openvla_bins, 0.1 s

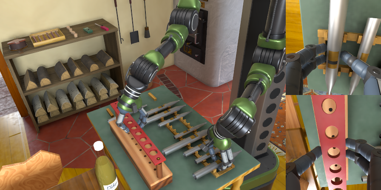R -36 120 942, 9 80 59, 88 -34 34, 37, tips 0 -27 145, 12 27 146, -12 27 146. L 280 248 912, 14 86 48, -46 -38 80, 23, tips 0 21 146, 12 -19 147, -12 -19 147. Base. Camera 767, -8 -82 -56

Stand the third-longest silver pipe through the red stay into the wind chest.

128 130 130 128 128 128 45 128 128 128 128 128 128 128 128 128 128 128 128 128 128 128 13 128 130 128 128 129 128 128 129 128 128 128 128
